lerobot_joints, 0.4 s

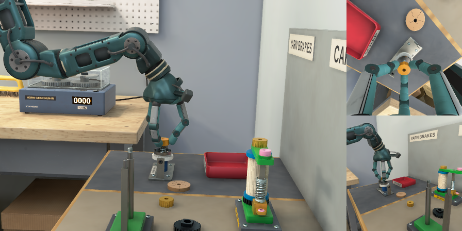R joints 28 12 96 9 -69 166, 473 -187 86, 0 0 -100, -97 24 0, 25, tips 0 -21 152, 18 10 152, -18 10 152. Torso joints 810. Camera 105 -1197 365, 36 91 -20, 93 -36 3
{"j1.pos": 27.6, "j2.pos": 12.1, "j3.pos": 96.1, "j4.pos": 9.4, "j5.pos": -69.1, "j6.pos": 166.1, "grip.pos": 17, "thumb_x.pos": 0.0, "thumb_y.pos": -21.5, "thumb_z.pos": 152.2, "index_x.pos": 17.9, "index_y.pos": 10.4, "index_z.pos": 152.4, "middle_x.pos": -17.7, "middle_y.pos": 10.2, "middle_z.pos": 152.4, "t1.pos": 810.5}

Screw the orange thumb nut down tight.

{"j1.pos": 27.2, "j2.pos": 12.4, "j3.pos": 95.9, "j4.pos": 7.8, "j5.pos": -69.3, "j6.pos": 168.4, "grip.pos": 24, "thumb_x.pos": 0.0, "thumb_y.pos": -27.8, "thumb_z.pos": 152.4, "index_x.pos": 24.1, "index_y.pos": 14.0, "index_z.pos": 152.6, "middle_x.pos": -23.8, "middle_y.pos": 13.8, "middle_z.pos": 152.8, "t1.pos": 810.5}
